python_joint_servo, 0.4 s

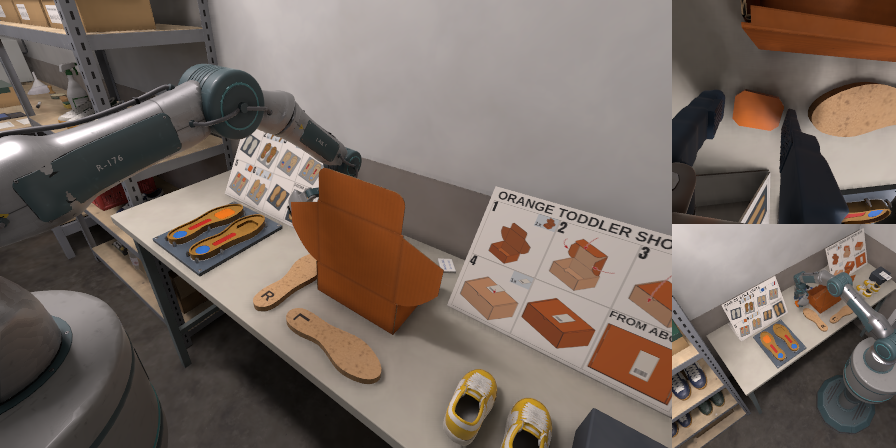R joints 19 72 57 3 59 -79, 683 -210 27, -12 8 -99, -85 50 14, 69. Torso joints 303. Base. Camera -56 -512 613, 78 30 -54, 37 -93 1
arm.servo_j([0.325, 1.252, 0.991, 0.044, 1.035, -1.386])
arm.gripper.move(0.069)
torso.move(0.303)
base.move(0.000, 0.000, 0.000)

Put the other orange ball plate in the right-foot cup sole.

arm.servo_j([0.323, 1.269, 0.981, 0.038, 1.023, -1.389])
